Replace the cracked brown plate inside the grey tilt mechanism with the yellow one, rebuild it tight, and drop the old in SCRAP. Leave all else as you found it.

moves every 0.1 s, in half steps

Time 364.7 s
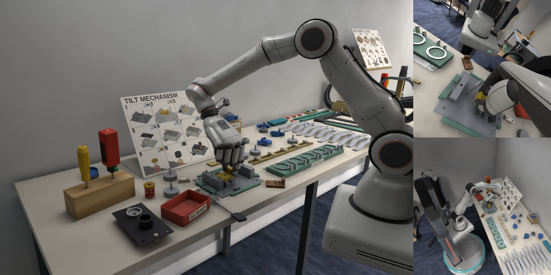C518 R521608489503600506563503423008t522546676i522586678m510564589r486561579l469559572e574499461

R503512500
R502512499
R502508499
R502504499
hold
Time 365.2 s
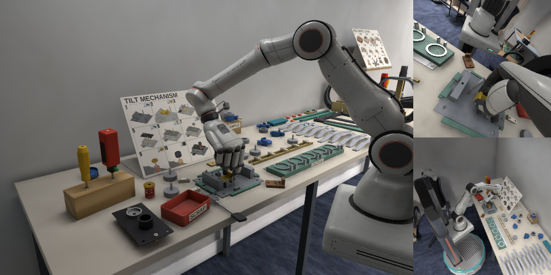C518 R521611489503600506563503423008t522546676i522586678m510564589r486561579l469559572e573499462

R501500502
hold
hold
hold
Rt501505499i501495499
R503498500t500501500i500499500
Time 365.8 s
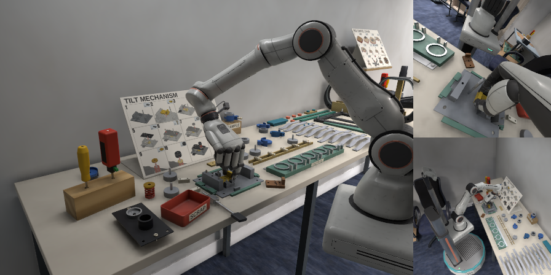C518 R521611489503600506563502423009t522545677i523586678m510564589r486561579l469559572e573500462

Rt500499500i500501500
Rt500498500i500502500
R502498499t500498500i500502500
Rt500498500i499503500
Rt500494500i499507500m500498506r500498505l501498504
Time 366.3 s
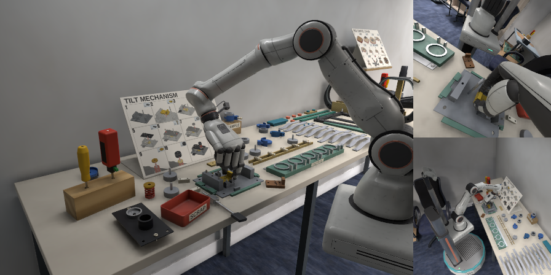C518 R521610489503600506564503423014t522542677i522589679m510564589r486561580l469559572e573499462

Rt500496500m500499506l500498504
R502494499m499499511r500497510l501497508
R503488500m499500506l500499505
R501476502m499501506r499500505l500500505
R501466502m500500503r500500503l500500502
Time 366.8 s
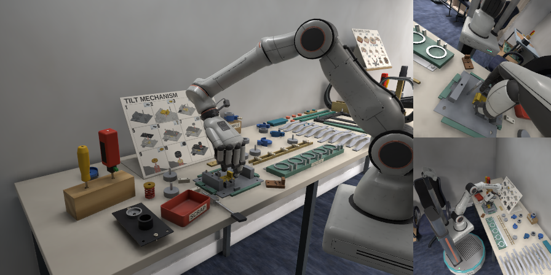C518 R521607489503600506564503423020t522538677i522596679m509563601r486558590l469557581e574499461

R502458499m500500503r500500503l501500502
R502456499m500500503l501500502
R502466499m500500503r500499502l501500502
R503478500l500499502
R503488500m500500502
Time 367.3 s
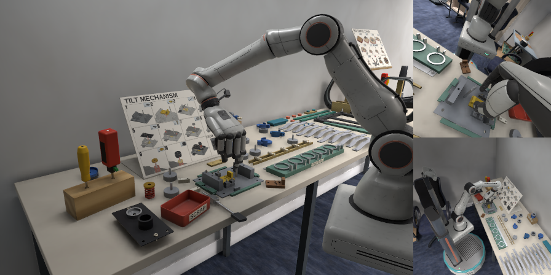C518 R521598489502600506563503423019t522538677i522595679m509562605r486557594l470556584e577496460

hold
hold
Rl501500500
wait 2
Rt500498500i500502500m500500501
Rt499487502i501515502m499499514
Rt499469502i502529502m497519548
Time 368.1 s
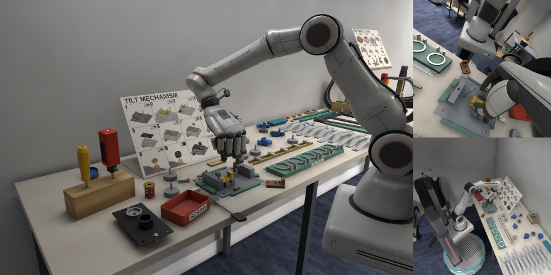C518 R521598489503600506563503423031t521531678i522605680m509561615r486557594l470555584e577496460

Rt500460500i507540500m496551565
Rt501461497i507533498m500579553
Rt501475496i509520497m503560523
Ri506511497m504538503
Rm502516499
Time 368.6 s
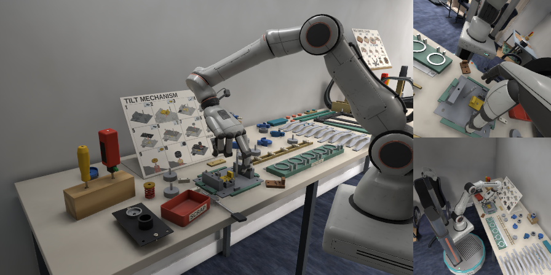C518 R521598489503600506563503423136t522485675i533647677m509644678r486557594l470555584e577496460

hold
R502496499t500509501i500492501m500491500
R502492499500496500500t500515501i500486501m500488500
R502488499501490502500t500516501i500486501m500488500
R502484493501484502500t499513500i500488500m500489500
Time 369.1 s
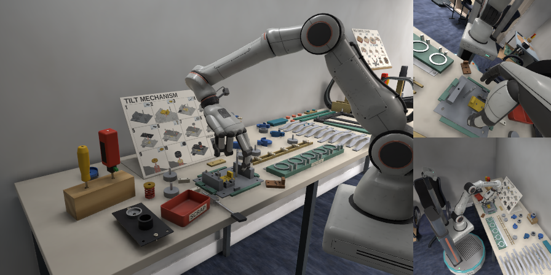C518 R521597489502600506567503426112t522501677i534633678m509636678r486557594l470555584e577496459

R503484485503478503500t499513500i500488500m500488500
R504486476503472503500t500514500i500489500m500488500
R506494469503470503500t500513500i500489500m500488500
R506502462503470503500t500511500i500488500m500488500
R505508455503470503500t500510500i500488500m500488500
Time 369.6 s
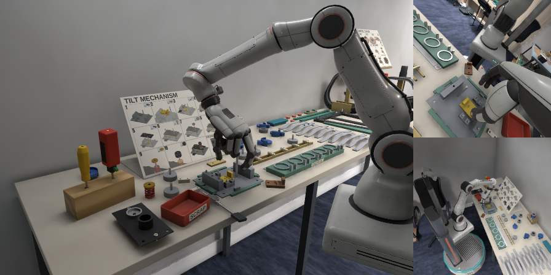C518 R522595481496600508584507447074t521520676i534614678m509616678r486557594l470555584e580491452

R505510455503470503500t500509500i500488500m500488500
R506510457501468504500t500508500i500488500m500488500
R506508457501468504500t500509500i500489500m500488500
R506510454500470503500t500508500i500494500m500495500
R506510454500470503500t500502500i500497500m500495500
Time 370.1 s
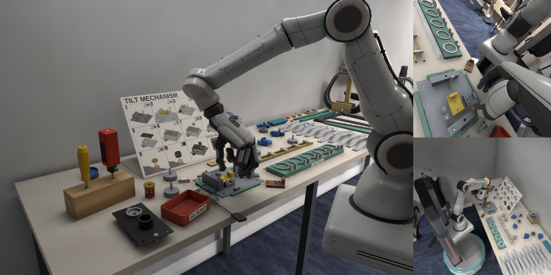C518 R522599469491599508596511474045t521533677i534598678m509600678r486557594l470555584e584488444

R506510457501468504500t500503500
R506508457499468506500t500501500i500498500r500500499
R505508455498468504500t500501500i500499500r500501500
R506508457498470504500t500501500
R506510457498470504500i500501500
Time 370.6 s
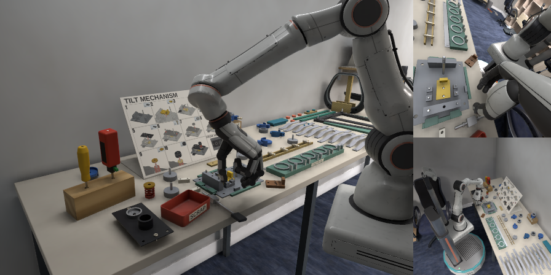C518 R523602456484599504599516504042t521534677i534597678m509597678r486557594l470555584e589485437

R506510457498468504500
R505510458499468506500
R505510458499470506500
R505510458498470504500
R505510458497468503500
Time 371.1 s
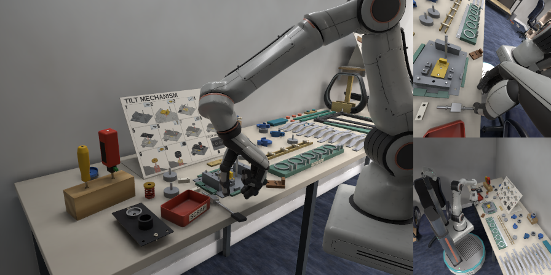C518 R523605444480598498593520533042t521535677i534598678m509597678r486557594l470555584e594483432

R505508458497468503500
R507510458497470505500
R506510459497470505500
R504512461497470503500
R502512468497474503500
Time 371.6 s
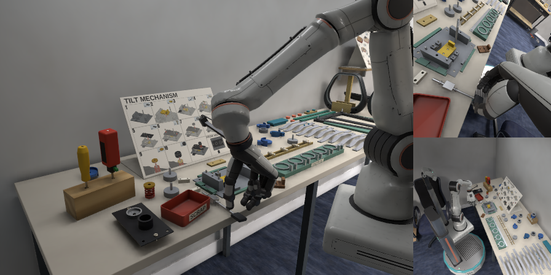C518 R524609433479597490579523557042t521535677i534598678m509597678r486557594l470555584e598481429

R503512475497482503500
R504512486498488501500
R502510493498494501500
R502506499
hold
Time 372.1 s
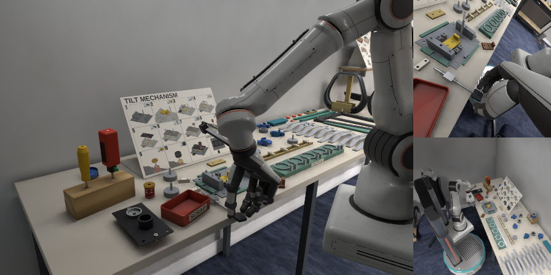C518 R524612429478597488574524563042t521535677i534598678m509597678r486557594l470555584e599481428

hold
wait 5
R501500502
R503504503
R503510503
R503516503500498500500
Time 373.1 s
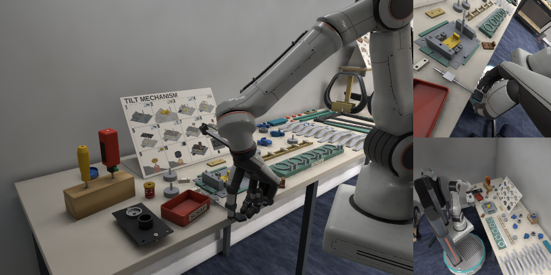C518 R524613430478597488574524563042t521535677i534598678m509597678r486557594l470555584e598481428

R503518503
R503516503
R501512502
R501506502
R501502502
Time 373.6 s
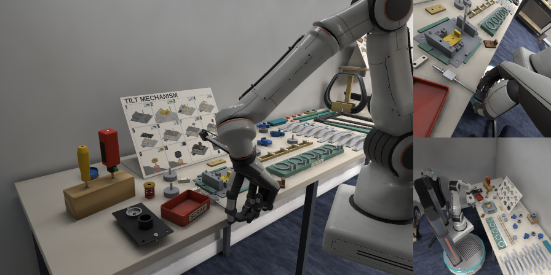C518 R524617430479597488573524563042t521535677i534598678m509597678r486557594l470555584e596482427

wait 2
Rt500503500i500497500m500497500
Rt500505500i500495500m500495500
Rt500505500i500494500m500495500
Rt500504500i500494500m500495500
Rt500504500i500494500m500495500
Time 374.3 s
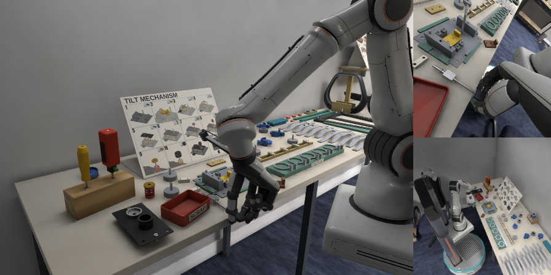C518 R524617430479597487573524563031t521540677i533592678m509592678r486557594l470555584e596482427

Rt500499500i500497500m500495500
Rt500507498i500496498m500497498r500500499
Rt502523494i499490497m499492496r500500496l500501497
Rt503537487i498484494m499486493l501500496
Rr500500496l501501496
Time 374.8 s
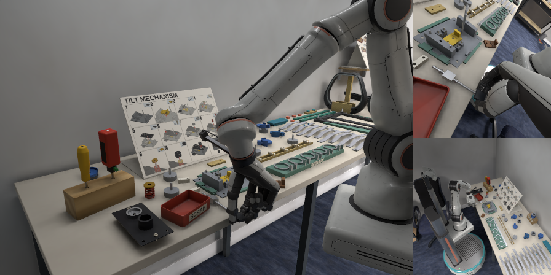C518 R524617430479597487573524563026t521542676i534590678m509590678r486557591l470556582e595482427

Rt503526492i498487496m499488495r500500496l501501496
R501496502t503524492r500500496
R501494502r500501496l500501497
R501488502t503525492m500488495r500501496l500501497
R501482502
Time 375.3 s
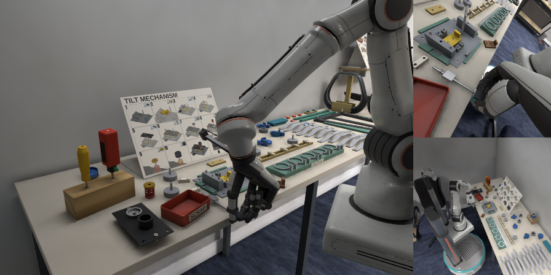C518 R524616430479597487573524563026t521542676i533590678m508590677r486558585l470558577e596482427

R501478502r499501496l500501497
R501478502
R503480500m499489496r499501497l500501497
R503484500t503529490i498485495m499487495r500502498l500501498
R501490502t503532488i498483494m499485494
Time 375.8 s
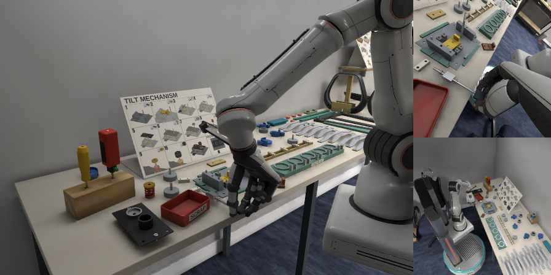C518 R525611430479597487573524563026t522542676i534590678m509590677r486559580l469559573e599481428

Rt504536486i497481493m499484493r500502499
Rt503536487
Rt503535487
hold
hold
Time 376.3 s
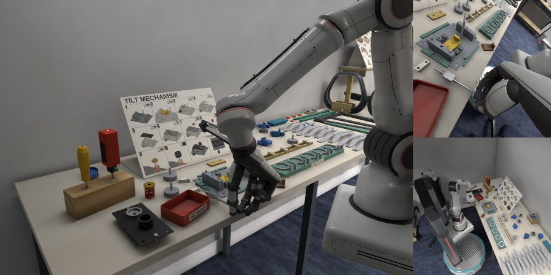C518 R524611430479597487573524563026t522543676i533590678m508589677r486561579l469560572e599481428

R503492500
R501484502
R501470504503500500500
R503458510505500496500
R507450525506500495500
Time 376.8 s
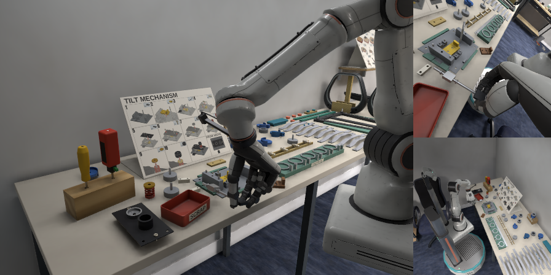C518 R525603432481597489574522564026t522543676i533590678m508589677r486561579l469560572e602480428

R511450542509500492500
R517462563511500491500
R520474579511502491500
R523486589511502491500
R522498588511500491500
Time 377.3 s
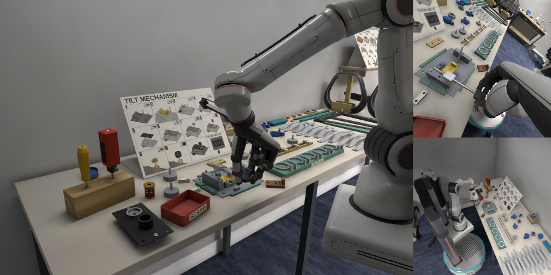C518 R530596451488599497575511565026t522543676i533590678m508589677r486561579l469560572e605479431

R519516572512500493500
R514532553512500493500
R509542531511502494500
R504542515509502495500
R503530503
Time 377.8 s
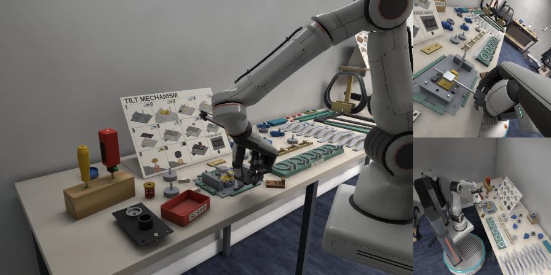C518 R533605461495600505576501565026t521543676i533590678m508589677r486561579l469560572e598481433

R501516502
R503506500
R503500500500500500500
hold
R501498502
hold
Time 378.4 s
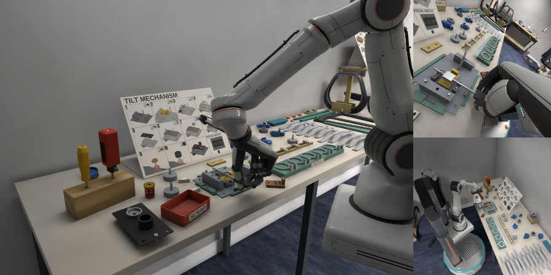C518 R533607461495600505576501565026t521543676i533590678m508589677r486561579l469560572e597482433

Rt502535487m500485494
hold
hold
hold
R501502502
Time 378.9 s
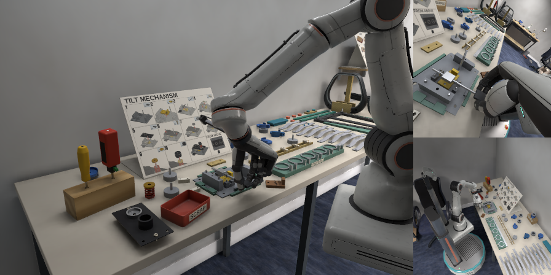C518 R533607461495600505576501565026t521543676i533590678m509590677r486561579l469560572e597482433

R501508502501500502500
R504514502503500500500
R503516500
R501516502501498502500
R501514502
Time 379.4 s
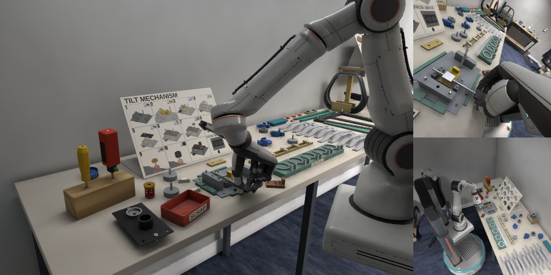C518 R533611462494600506575500566026t521543676i533590678m509590677r486561579l469560572e594483432

R503510500501500502500
R503506500
hold
hold
hold
hold
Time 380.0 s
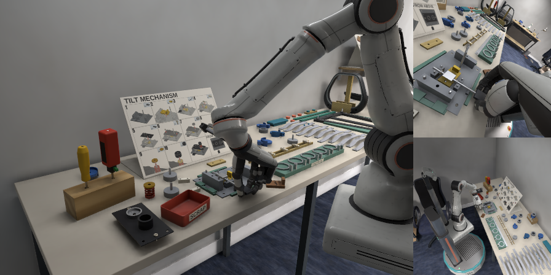C518 R533613462494600506576500565026t521543676i533590678m509590677r486561579l469560572e593483432

hold
Rt501518495i499490497m500492497
Rt499500500i500499500m500499500
Rt500499500i500501500m500501500
Rt500499500i500502500m500502500
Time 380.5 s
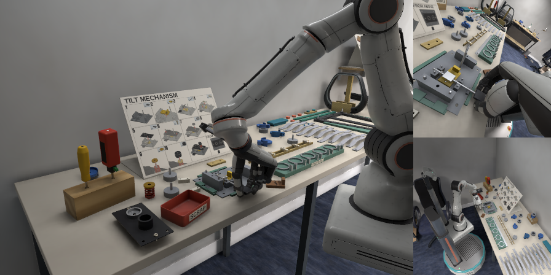C518 R533613462494600506576500565030t521540676i533592678m509591678r486561579l469560572e593483432

Rt500499500i500502500m500502500
Rt500498500i500502500m500503500
R503498500t500494500i500505500m500505500r500500504l501498504
Rt500495500r500499506l500498504
R501496502t500497500r500495507l501497508
R501492502r500497508l500499505
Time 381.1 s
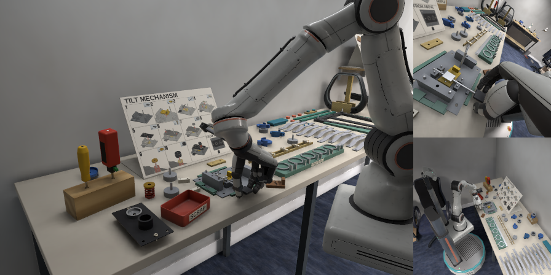C518 R533612462494600507576500566041t521535676i533597678m509597678r486559585l469557577e593483432

R501486502r499501505l500500504
R503482500r500501505l500500502
R503482500r500500503l500500502
R500482500l501500502
R500484500r500499502l501500502
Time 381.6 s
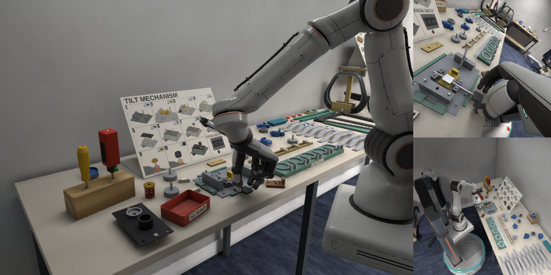C518 R533608462494600507576500566041t521535676i533598678m509597678r486558593l469557582e596482432

R501488502
R501494502l500499501
Rl500499501
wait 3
Rt500499501i500503501
Rt500489502i498515503m499490495
